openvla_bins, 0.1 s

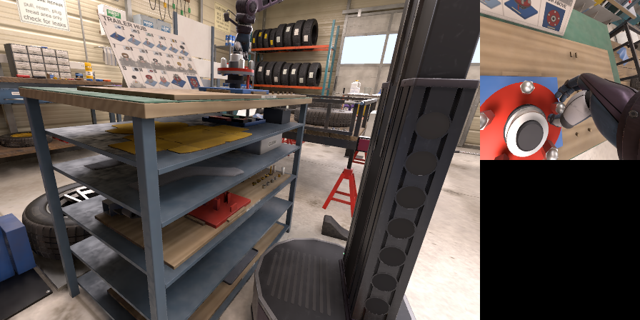R -5 -383 909, 5 100 -6, -27 7 96, 32, tips 12 17 104, 20 61 105, 6 61 105, -8 33 54, -18 33 50. Base. Camera 891, 5 -95 -30

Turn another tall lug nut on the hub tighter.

129 128 128 128 116 124 60 128 133 128 128 124 128 128 124 128 128 128 128 128 128 128 128 128 128
